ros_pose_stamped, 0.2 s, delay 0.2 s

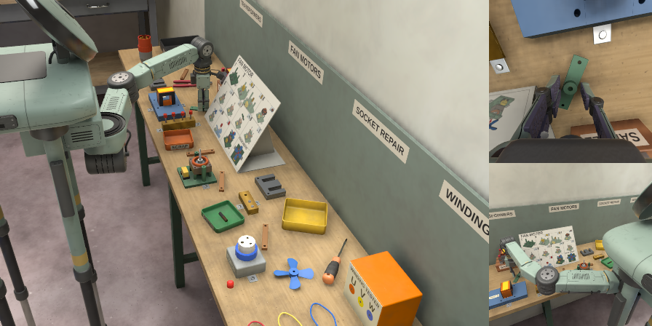R 649 500 26, 0 0 -100, 15 99 0, 34. Base. Camera 186 -1276 1037, 28 76 -58, 95 -32 3
pose: {position: {x: 0.6494, y: 0.5001, z: 0.0259}, orientation: {x: -0.077, y: -0.997, z: -0.001, w: 0.001}}
gripper: {position: 0.0340}
base: {forward: 0.0000, left: 0.0000, turn_left: 0.000}

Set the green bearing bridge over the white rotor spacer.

pose: {position: {x: 0.6494, y: 0.4999, z: 0.0261}, orientation: {x: -0.077, y: -0.997, z: -0.001, w: 0.001}}
gripper: {position: 0.0000}
base: {forward: -0.0001, left: -0.0001, turn_left: 0.000}
